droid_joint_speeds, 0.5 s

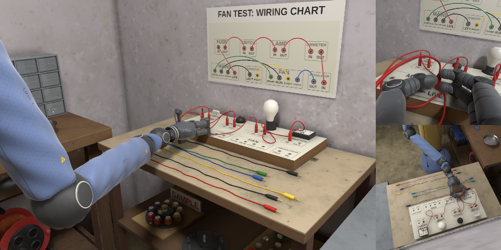R joints 11 12 -28 82 23 -7 100, 955 -162 66, 100 1 -8, 2 -100 9, 2, tips 0 -13 159, 15 12 160, -15 12 161. Torso joints 919. Base. Camera -93 -909 496, 75 58 -32, 60 -80 -4

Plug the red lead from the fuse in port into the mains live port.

[0.00, 0.00, 0.00, 0.02, -0.01, -0.02, 0.00, 1.00, 0.000, -0.019, 0.011, 0.000, 0.016, 0.007, 0.000, 0.019, 0.009, 0.001, 0.000, 0.000, 0.000]
